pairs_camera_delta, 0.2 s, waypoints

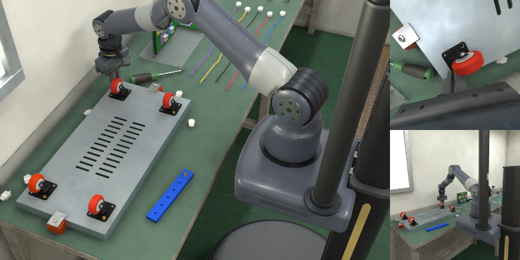R -258 -152 1619, 0 71 70, -57 58 -58, 8. Base. Camera 1049, 0 -71 -70

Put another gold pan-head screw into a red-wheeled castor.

position x=+0 y=+3 z=+3 rotation rx=+0.0 ry=-0.1 rz=+0.1 grip=-8
